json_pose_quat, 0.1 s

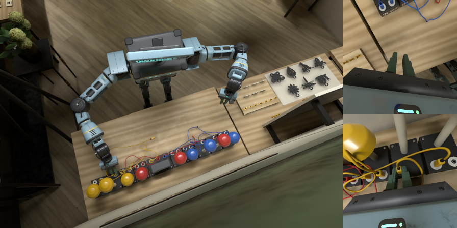R 663 -442 857, 68 8 -73, 12 -99 0, 13. L 400 397 1004, 17 -9 -98, -52 -86 -1, 16. Base. Camera 813 -148 2208, -33 13 -94, 26 97 5
{"right": {"position": [0.663, -0.442, 0.857], "rotation": [0.023, -0.928, -0.055, -0.367], "gripper": 0.013}, "left": {"position": [0.400, 0.397, 1.004], "rotation": [0.022, 0.959, -0.267, 0.093], "gripper": 0.016}, "base": [0.000, 0.000, 0.000]}

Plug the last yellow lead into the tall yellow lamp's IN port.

{"right": {"position": [0.660, -0.442, 0.837], "rotation": [0.021, -0.935, -0.056, -0.350], "gripper": 0.000}, "left": {"position": [0.401, 0.396, 1.003], "rotation": [0.021, 0.959, -0.267, 0.093]}}
